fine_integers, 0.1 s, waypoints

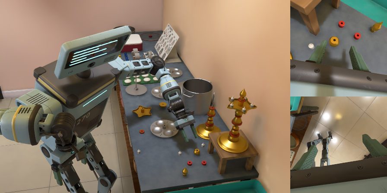R 373 -374 383, 0 0 -100, 0 -100 0, 110. L 533 352 90, 66 -33 -68, -45 -89 -1, 56. Base. Camera 994 -837 1169, -46 71 -54, 84 55 0
37282,-37412,38275,31415,-5,20,11000,53320,35159,8985,26493,-6400,11638,5574,0,0,0

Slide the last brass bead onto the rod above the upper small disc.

37263,-37427,38194,31416,-5,3,11000,57363,34458,5985,26958,-5575,11867,5574,20,-22,0
